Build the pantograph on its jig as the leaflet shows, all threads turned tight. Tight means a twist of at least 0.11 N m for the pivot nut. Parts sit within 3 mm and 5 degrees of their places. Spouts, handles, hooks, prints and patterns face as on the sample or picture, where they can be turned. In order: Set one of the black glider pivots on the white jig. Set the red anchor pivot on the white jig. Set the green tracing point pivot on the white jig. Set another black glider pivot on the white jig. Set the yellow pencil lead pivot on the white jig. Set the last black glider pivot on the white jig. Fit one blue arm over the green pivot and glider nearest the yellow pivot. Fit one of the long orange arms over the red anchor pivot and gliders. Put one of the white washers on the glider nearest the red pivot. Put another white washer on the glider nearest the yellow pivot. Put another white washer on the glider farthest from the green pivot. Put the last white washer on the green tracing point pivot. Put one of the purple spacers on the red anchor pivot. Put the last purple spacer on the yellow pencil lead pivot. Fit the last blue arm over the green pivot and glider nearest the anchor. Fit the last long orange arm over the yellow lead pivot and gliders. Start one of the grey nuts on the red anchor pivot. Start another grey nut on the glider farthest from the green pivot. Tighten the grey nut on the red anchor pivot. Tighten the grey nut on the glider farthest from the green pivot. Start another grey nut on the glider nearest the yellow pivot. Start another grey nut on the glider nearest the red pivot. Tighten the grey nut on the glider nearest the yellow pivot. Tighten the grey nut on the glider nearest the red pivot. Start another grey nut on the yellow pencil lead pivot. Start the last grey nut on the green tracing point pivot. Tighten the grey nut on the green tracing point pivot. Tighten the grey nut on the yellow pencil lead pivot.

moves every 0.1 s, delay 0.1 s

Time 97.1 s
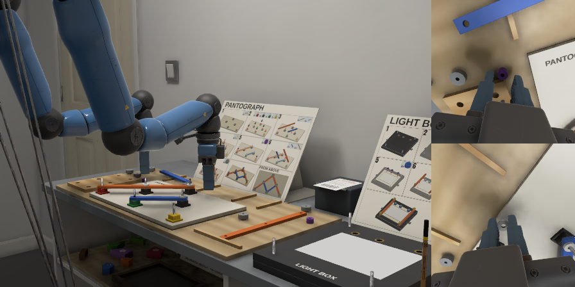C510 R492599618500600500491500400016e443550555 L439600678500600500518500402029e375551629

R451492477
R451492477
R451492477
R451492477
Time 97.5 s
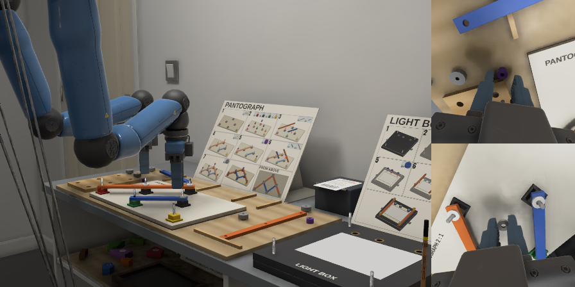C510 R468595608501600500491500400016e430555542 L438600678500600500518500402029e375551629

R452493477
R457494479
R463495483
R474499488
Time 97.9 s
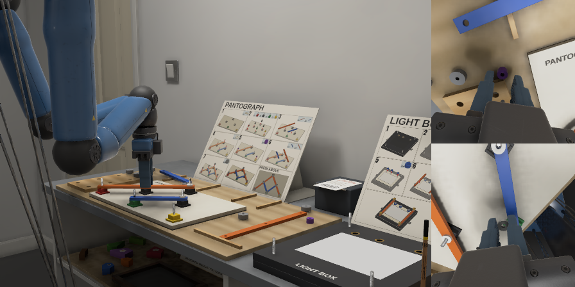C510 R448592599501600500491500400016e423555528 L438600678500600500518500402029e375551629

R485502493
R494502497
hold
hold
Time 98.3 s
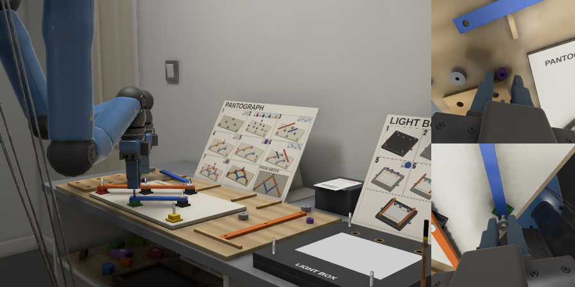C510 R442592597500600500491500400016e422555522 L438600678500600500518500402029e375551629

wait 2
R499501500
R500503501
R500505501
R500505500
